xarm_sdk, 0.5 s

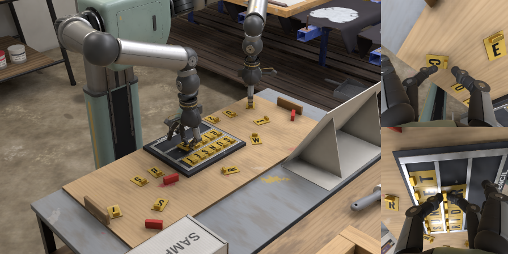R 468 -74 65, -2 0 -100, -100 0 2, 2, tips 0 -10 144, 23 79 144, 0 10 146, -23 88 140. L 385 331 55, -4 5 -100, 63 -77 -6, 27, tips 0 23 145, 23 -102 130, 0 -21 147, -23 -100 132. Base. Camera 1558 -1018 987, -65 57 -51, 67 74 -3
right.set_servo_cartesian([468.0, -74.1, 64.6, 178.7, 0.1, -89.8])
right.set_gripper_position(17)
right.move_thumb(0.0, -10.4, 144.1)
right.move_index(23.0, 79.1, 144.4)
right.move_middle(0.0, 9.7, 146.0)
right.move_ring(-23.0, 88.5, 140.4)
left.set_servo_cartesian([385.0, 331.3, 55.2, -176.4, 0.0, 39.2])
left.set_gripper_position(181)
left.move_thumb(0.0, 23.1, 144.7)
left.move_index(23.0, -102.3, 129.6)
left.move_middle(0.0, -21.3, 146.7)
left.move_ring(-23.0, -99.8, 131.7)
base.move(0.0, 0.0, 0.0)

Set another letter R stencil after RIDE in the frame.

right.set_servo_cartesian([467.8, -73.9, 60.1, 179.5, -0.7, -90.3])
right.set_gripper_position(0)
right.move_thumb(0.0, 7.6, 135.1)
right.move_index(23.0, 77.1, 145.3)
right.move_middle(0.0, -21.3, 128.0)
right.move_ring(-23.0, 89.4, 139.3)
left.set_servo_cartesian([384.5, 330.5, 55.2, -176.4, 0.0, 39.2])
left.set_gripper_position(175)
left.move_thumb(0.0, 22.7, 144.6)
left.move_index(23.0, -102.7, 129.4)
left.move_middle(0.0, -20.6, 146.9)
left.move_ring(-23.0, -103.3, 128.3)
base.move(-0.1, -0.1, 0.0)
